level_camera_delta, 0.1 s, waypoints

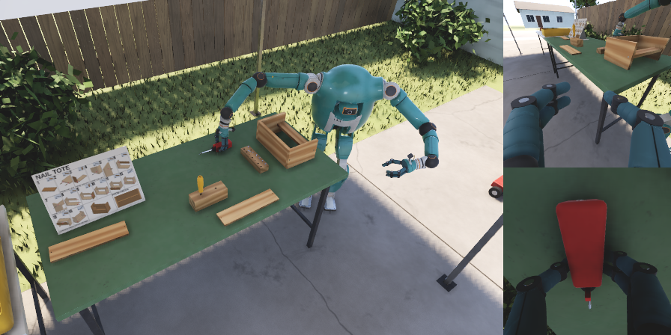R -128 1335 1608, -18 98 -10, 54 1 -84, 38, tips 0 -29 146, 12 27 147, -12 26 148. L 804 1233 1349, -97 25 -4, -3 4 100, 49, tips 0 34 146, 12 -33 146, -12 -33 146. Base. Camera 1359, 3 68 73, 100 -5 0

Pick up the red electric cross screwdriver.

R500499500500499500483t500534483i500476490m500476489 L499500500500501500501t500500500i500499500m500500500 B500500500
